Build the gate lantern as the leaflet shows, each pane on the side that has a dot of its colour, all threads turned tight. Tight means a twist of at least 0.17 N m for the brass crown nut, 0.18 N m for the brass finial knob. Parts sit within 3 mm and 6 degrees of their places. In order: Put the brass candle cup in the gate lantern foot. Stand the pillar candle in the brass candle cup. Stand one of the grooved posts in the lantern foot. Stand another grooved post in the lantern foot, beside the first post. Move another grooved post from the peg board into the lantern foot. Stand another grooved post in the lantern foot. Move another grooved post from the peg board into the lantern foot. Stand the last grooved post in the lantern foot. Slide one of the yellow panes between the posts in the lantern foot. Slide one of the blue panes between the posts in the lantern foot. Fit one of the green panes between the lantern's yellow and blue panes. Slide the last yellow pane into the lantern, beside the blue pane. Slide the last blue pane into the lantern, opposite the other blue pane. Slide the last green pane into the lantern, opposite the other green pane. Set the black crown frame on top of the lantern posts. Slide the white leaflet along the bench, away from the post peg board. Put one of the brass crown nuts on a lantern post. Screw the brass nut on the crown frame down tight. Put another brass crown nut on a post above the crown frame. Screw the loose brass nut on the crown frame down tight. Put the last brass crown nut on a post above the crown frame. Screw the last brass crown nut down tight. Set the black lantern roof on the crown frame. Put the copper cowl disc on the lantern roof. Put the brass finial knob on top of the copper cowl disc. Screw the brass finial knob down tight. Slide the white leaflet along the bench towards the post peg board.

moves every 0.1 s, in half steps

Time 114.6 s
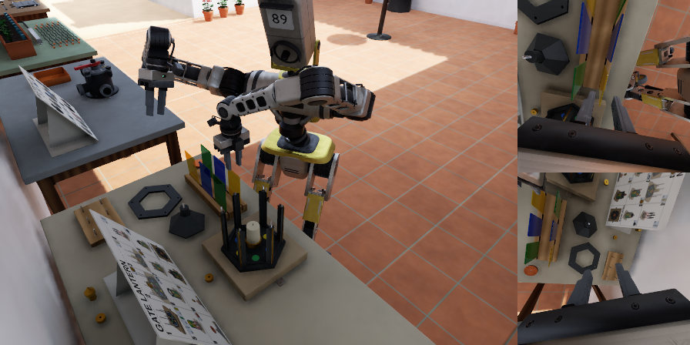C538 R418623482485592464465461415042e402611558 L475673481500600500579500561030e533587450

L498520498
L497540496
L495554497
L494558499
L496552499
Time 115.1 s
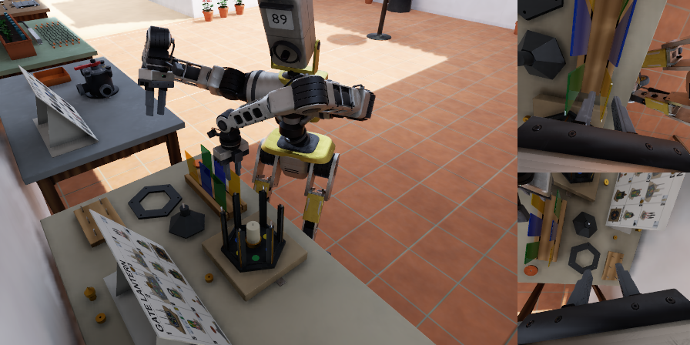C538 R418623482485592464465461415042e402611558 L474685481500600500579500561030e529593450

L498538498e490534490
L500520498e496526489
hold
L500500500
hold
L500500500500500500470
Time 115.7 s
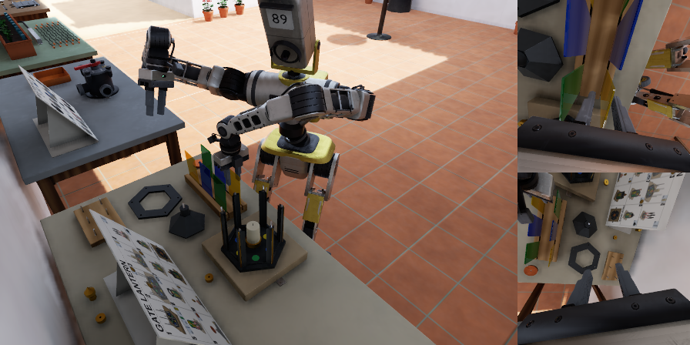C538 R418623482485592464465461415042e402611558 L473688481500600500579500561030e527598449

hold
hold
hold
hold
hold
L500476500
